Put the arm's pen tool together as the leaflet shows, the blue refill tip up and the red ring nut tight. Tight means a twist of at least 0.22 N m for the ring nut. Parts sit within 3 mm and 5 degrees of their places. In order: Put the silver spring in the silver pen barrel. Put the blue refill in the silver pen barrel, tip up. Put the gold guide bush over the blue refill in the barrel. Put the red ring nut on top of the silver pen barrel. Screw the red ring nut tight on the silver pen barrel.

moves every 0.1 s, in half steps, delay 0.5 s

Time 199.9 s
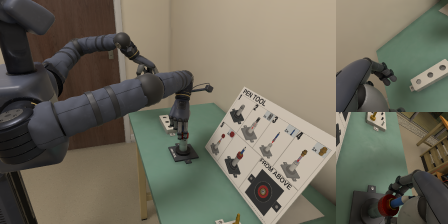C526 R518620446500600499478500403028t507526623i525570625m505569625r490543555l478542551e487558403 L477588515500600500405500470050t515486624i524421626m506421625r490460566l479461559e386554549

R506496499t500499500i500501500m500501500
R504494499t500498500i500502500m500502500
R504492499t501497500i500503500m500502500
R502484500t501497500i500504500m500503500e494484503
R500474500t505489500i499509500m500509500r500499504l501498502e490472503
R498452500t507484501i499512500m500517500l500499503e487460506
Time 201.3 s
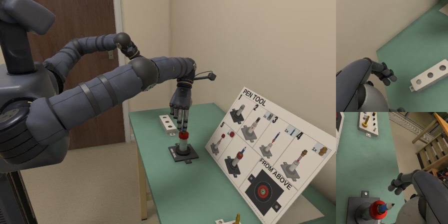C526 R518600446500600500480500402062t514508624i524585625m506586625r490541562l478540557e481541406 L478588515500600500405500470050t515486624i524421626m506421625r490460566l479461559e386554549

R476474421500474500500e496448408
R481482438498478500500l501500501
R488488459498480502500
R495494481498488502500
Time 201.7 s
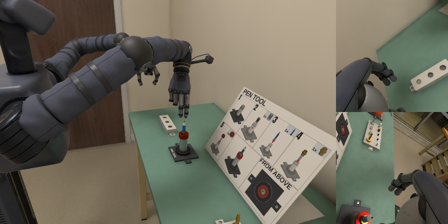C526 R515587435500600500499500400062t514508625i524585625m506586625r490541565l478540558e482527390 L478588515500600500405500470050t515486624i524421626m506421625r490460566l479461559e386554549

hold
hold
R500500500500500500500
hold
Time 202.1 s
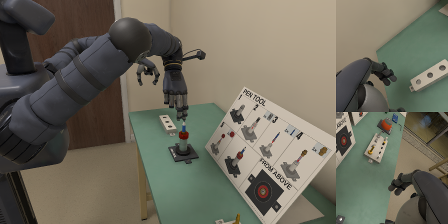C526 R511583421500600500517500402062t514508625i524585625m506586625r490541566l479540559e481519373 L478588515500600500405500470050t515486624i524421626m506421625r490460566l479461559e386554549

hold
R500500500
hold
hold
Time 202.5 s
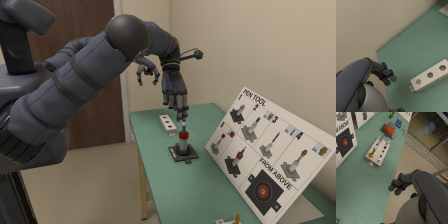C526 R511583420500600500519500402062t515508625i524585625m506586625r490541566l479540560e481518373 L478588515500600500405500470050t515486624i524421626m506421625r490460566l479461559e386554549

hold
hold
hold
hold
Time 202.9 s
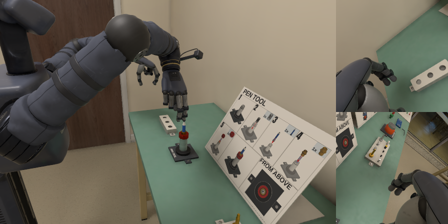C526 R511583420500600500519500402062t515508625i524585625m506586625r490541566l479540560e481518373 L478588515500600500405500470050t515486624i524421626m506421625r490460566l479461559e386554549

hold
hold
hold
hold
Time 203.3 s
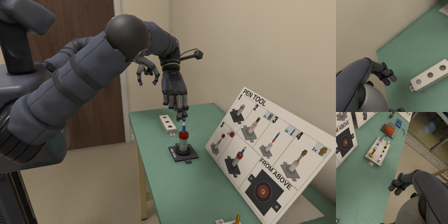C526 R511583420500600500519500402062t515508625i524585625m506586625r490541566l479540560e481518373 L478588515500600500405500470050t515486624i524421626m506421625r490460566l479461559e386554549

hold
hold
hold
hold
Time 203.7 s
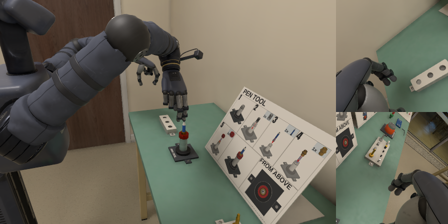C526 R511583420500600500519500402062t515508625i524585625m506586625r490541566l479540560e481518373 L478588515500600500405500470050t515486624i524421626m506421625r490460566l479461559e386554549

done
